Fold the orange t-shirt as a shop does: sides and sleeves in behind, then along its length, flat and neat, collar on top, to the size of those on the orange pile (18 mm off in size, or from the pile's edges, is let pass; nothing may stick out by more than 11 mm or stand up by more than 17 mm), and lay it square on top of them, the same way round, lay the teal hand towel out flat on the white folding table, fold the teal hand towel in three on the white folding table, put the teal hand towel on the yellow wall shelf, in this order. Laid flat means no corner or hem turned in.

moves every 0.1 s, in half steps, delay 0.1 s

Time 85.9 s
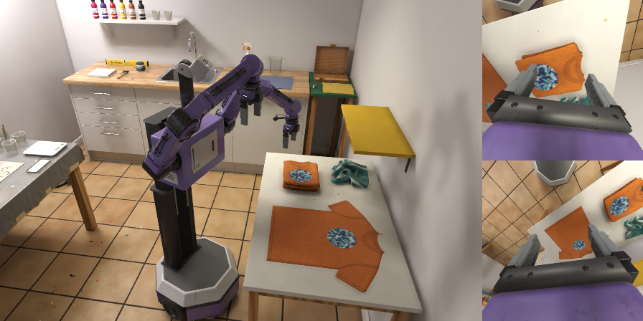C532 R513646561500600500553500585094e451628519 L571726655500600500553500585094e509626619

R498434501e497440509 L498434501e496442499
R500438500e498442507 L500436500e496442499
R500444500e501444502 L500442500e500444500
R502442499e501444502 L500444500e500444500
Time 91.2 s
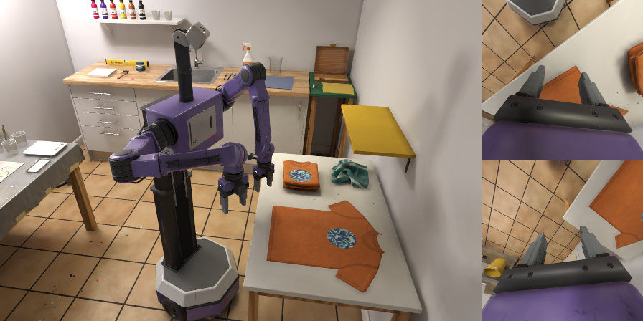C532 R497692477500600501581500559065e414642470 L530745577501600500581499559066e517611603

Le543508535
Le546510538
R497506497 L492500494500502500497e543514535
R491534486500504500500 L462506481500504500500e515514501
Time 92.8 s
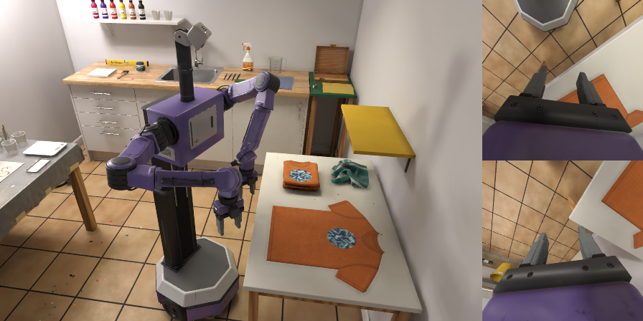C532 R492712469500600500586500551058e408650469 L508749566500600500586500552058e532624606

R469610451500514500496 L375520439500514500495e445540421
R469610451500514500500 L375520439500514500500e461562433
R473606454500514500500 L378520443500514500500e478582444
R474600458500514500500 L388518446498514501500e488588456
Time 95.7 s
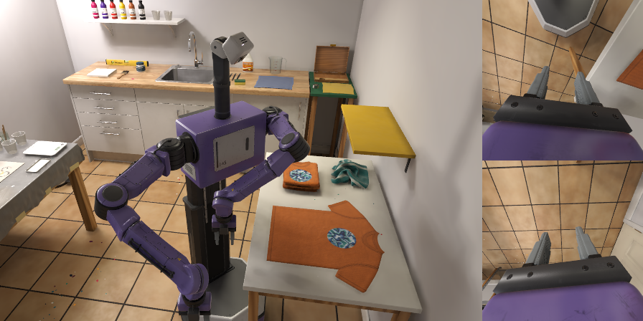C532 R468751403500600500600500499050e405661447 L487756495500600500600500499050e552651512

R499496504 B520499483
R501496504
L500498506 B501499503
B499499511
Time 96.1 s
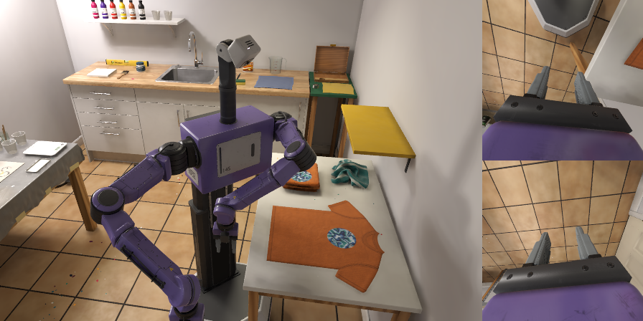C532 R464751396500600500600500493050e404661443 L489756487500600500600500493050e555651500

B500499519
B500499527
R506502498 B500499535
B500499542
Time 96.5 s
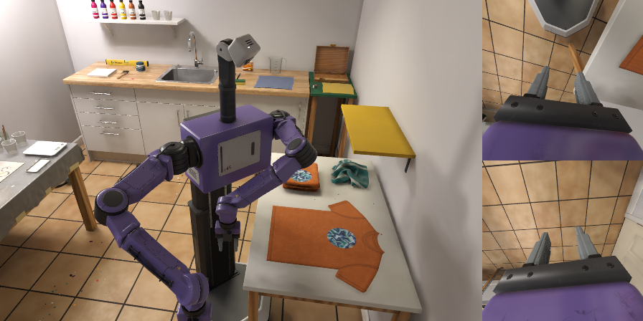C532 R472751396500600500600500498050e409661439 L491756488500600500600500498050e557651504

B500499548
B500499555
L503500501 B500499561
R502500499 B500499567
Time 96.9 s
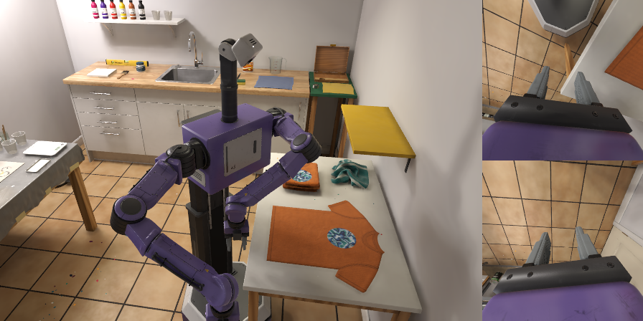C532 R493751396500600500599500512050e425661430 L500756490500600500599500511050e563651514

B500499571
B501499576
R503498501 L501498502500498500500 B501499579
B501499583
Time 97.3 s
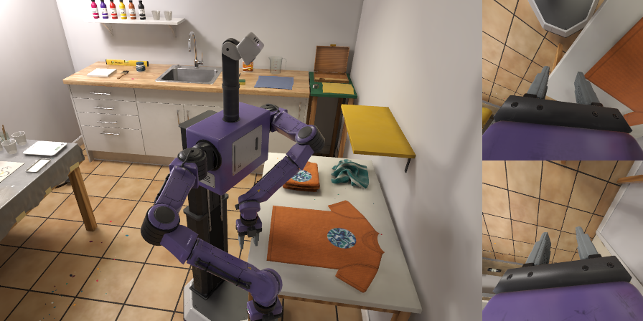C532 R525751401500600500595500531050e451661421 L513756495500600500595500531050e569651531

R503500501 B500499586
B500499588
B500499589
B501499589
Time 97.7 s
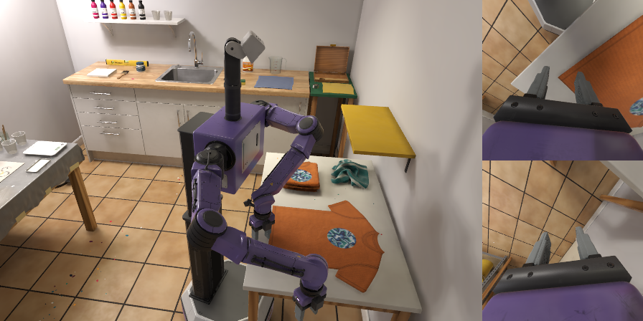C532 R560751415500600500585500553050e484661417 L526756503500600500584500554050e572651553

B501499589
B501499589
B501499588
B501499585
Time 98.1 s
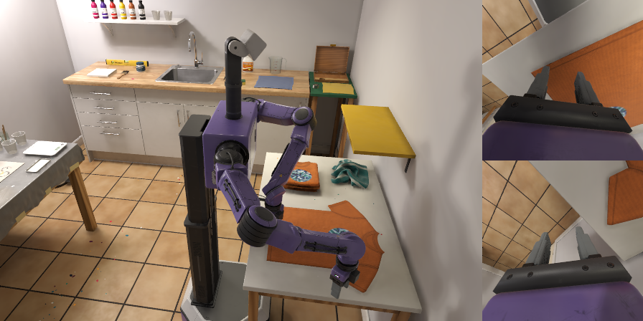C532 R593751439500600500569500573050e518661422 L537756516500600500568500573050e569651575

B501499582
B501499579
B501499575
B501499570
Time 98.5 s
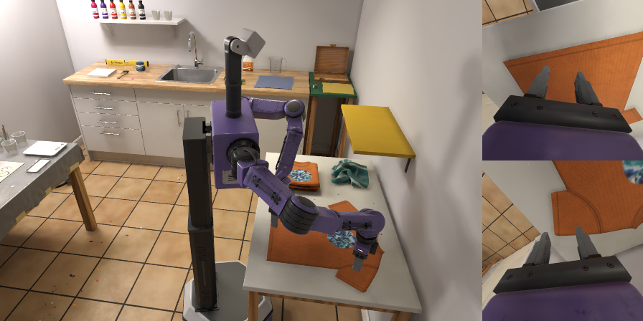C532 R616751468500600500550500587050e548661434 L544756529500600500549500587050e562651595

B501499565
B501499559
R499500498 B501499553
L499500498 B501498547
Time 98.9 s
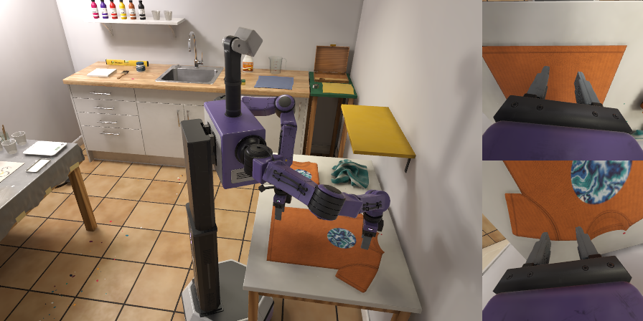C532 R630751495500600500532500595050e570661448 L548756541500600500532500595050e553651609

R499500496 B501498540
B501498533
B501498525
L499500498500502500500 B500498518
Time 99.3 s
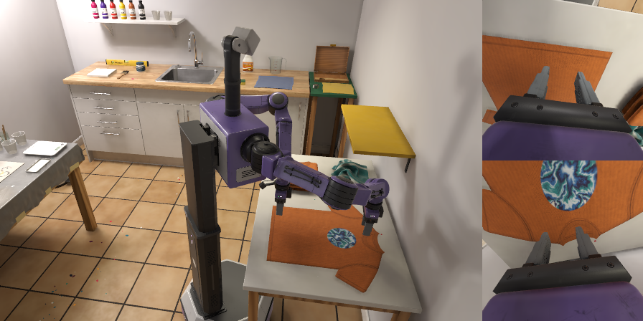C532 R636751512500600500521500598050e581661459 L549756549500600500520500598050e546651616

R499498498 B500498510
hold
hold
R499500498
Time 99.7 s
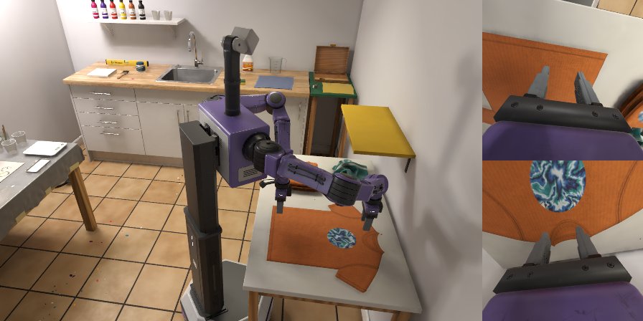C532 R637751518500600500517500598050e585660462 L549756551500600500518500598050e544651618

hold
hold
R502502506 L499502503e501510508 B500500500
R506506513 L497504503e501512508
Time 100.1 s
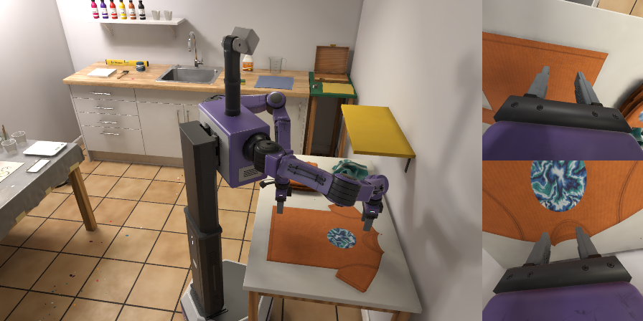C532 R637751517500600500518500598050e584660462 L549756551500600500518500598050e544651618

R514514525 L496508508e501518515
R522522535 L493514511e500526521
R528528548500498500500 L490518516500498500500e500528525
R533534557 L489522518
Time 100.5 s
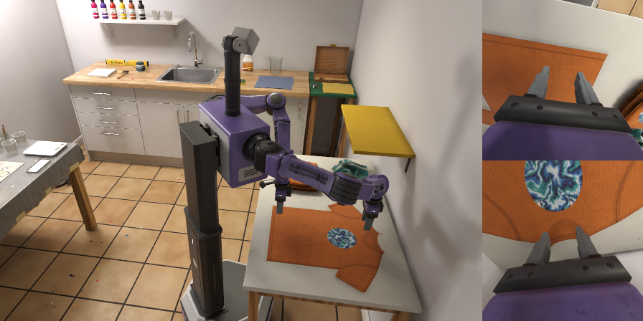C532 R639753520500600500517500598050e587661466 L549757552500600500518500598050e544654621

R538538565 L488526521
R541542567500498500500 L487526519500498500500e495532525
R541542567 L487528519e496540527
R537542562500498500497 L487530519500498500497e495544529
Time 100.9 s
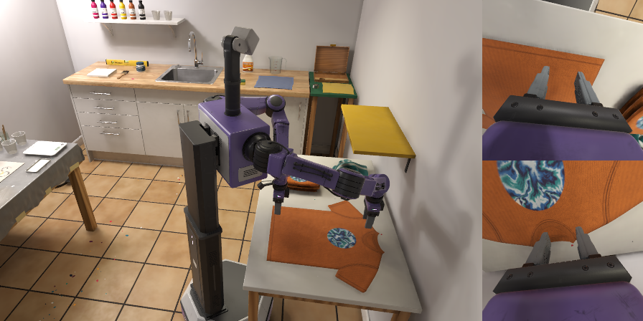C532 R645759530500600500517500599050e593665477 L547761555500600500517500599050e544658623

R530540555499498498500 L489532518500498500500e495532518
R527542544499498498500 L490534514e496530508
R519542532 L494534508500498500500
R513540521 L497536505
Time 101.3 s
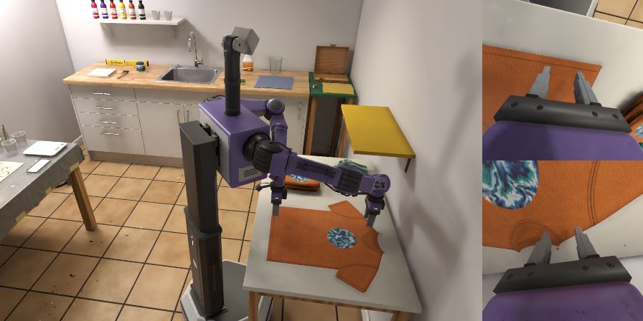C532 R650765539500600500515501599047e597670489 L545766558500600500516500599047e543664627

R509534514 L499532504e496528501
R505530509 L499528503e494536506
R504522505 L498522501e493534511
R501516502 L498516501e493530511
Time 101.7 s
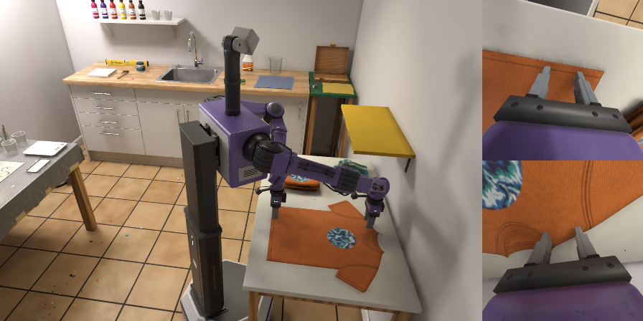C532 R652771542500600500515500599047e597674496 L545771558500600500515500599047e542668627

Le494522508
hold
hold
hold
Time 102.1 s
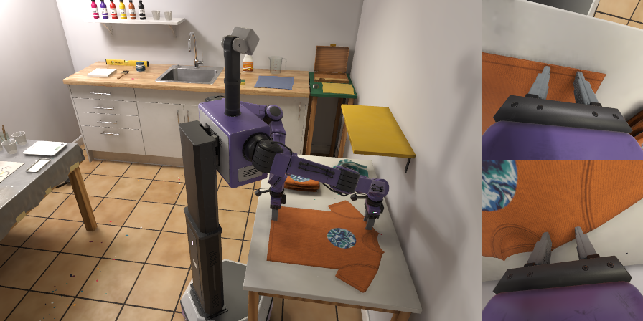C532 R652774542500600500515500599047e597676497 L545774559500600500515500599047e542672629

R500500500
R500502500 L500502500
R500504500 L500504500
R500506500 L500506500
R500508500 L500506500
R500508500 L498506501
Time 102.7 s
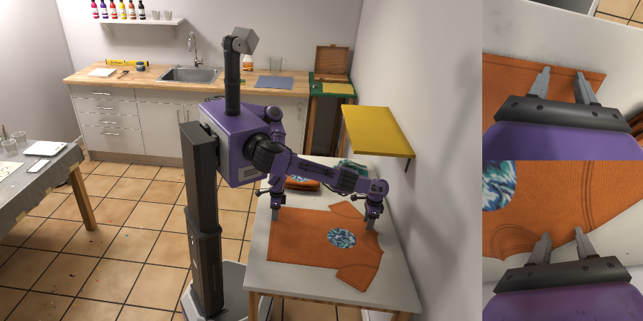C532 R653774542500600500515500599047e597676497 L545774559500600500515500599047e541673629

R500508500 L498506501
R500508500 L498506501
R500506500500500500494 L500506500500500500494
hold
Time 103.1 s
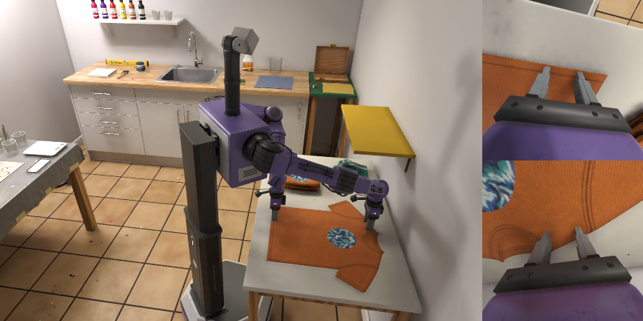C532 R653775542500600500515500599047e597677498 L545775558500600500515500599047e541673628

R500506500 L500504500
hold
R500506500500500500495 L501504502500500500494
hold
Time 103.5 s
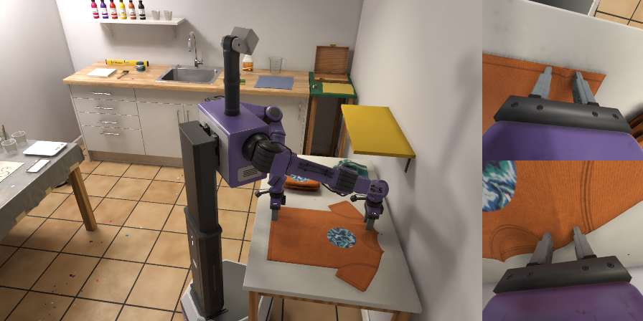C532 R653775542500600500515500599041e597677498 L545775558500600500515500599042e541673628

R500506500500500500494 L501504502500500500495
hold
R499506498500500500495 L500504500500500500494
hold
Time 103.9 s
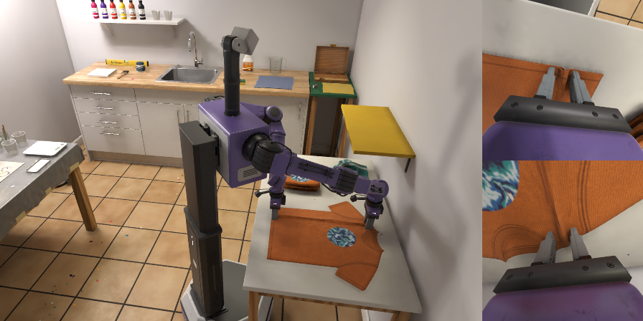C532 R653775543500600500515500599031e597677498 L545775558500600500515500599032e541673628

R499508498500500500494 L500506500500500500495
R500506500
R500506500500500500495 L501504502500500500495
hold
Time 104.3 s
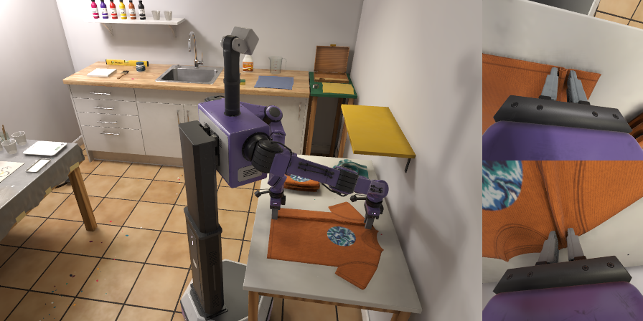C532 R653775542500600500515500599021e597677498 L545775558501600500515500599022e541673628

R500508500500500500495 L501504502501500502494
hold
R499506498500500500495 L500506500500500500495
hold
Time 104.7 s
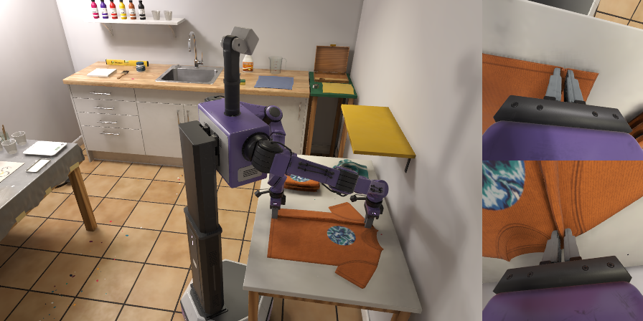C532 R653775543501600500515500599012e597677498 L545775559500600500515500599012e541673628

L500504500
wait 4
L500506500
R499508498
hold
L500504500
hold
